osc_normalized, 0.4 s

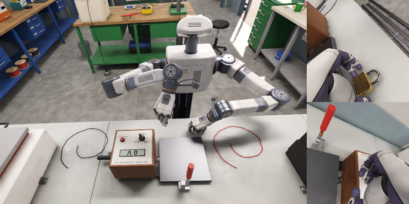R 503 -173 1118, 0 0 -100, 91 -42 0, 12, tips 17 28 107, 17 67 108, 6 43 74, -10 40 66, -21 39 60. L 402 5 894, 0 -1 -100, 2 100 -1, 51, tips 15 -9 124, 24 -82 125, 6 -69 125, -10 -40 66, -22 -39 59. Base. Camera 984 -207 1717, -71 -3 -70, 1 100 -6

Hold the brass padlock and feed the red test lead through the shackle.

[0.000, 0.000, 0.000, 0.000, 0.000, 0.000, 0.74, 0.000, 0.000, 0.000, 0.000, 0.000, 0.000, 0.000, 0.000, 0.000, 0.000, 0.000, 0.000, 0.000, 0.000, 0.000, 0.000, 0.000, 0.000, 0.000, 0.000, 0.000, 0.02, 0.000, 0.000, 0.000, 0.000, 0.000, 0.000, 0.000, 0.036, 0.000, 0.000, 0.000, 0.000, 0.000, 0.000, 0.000, 0.000, 0.000, 0.000]
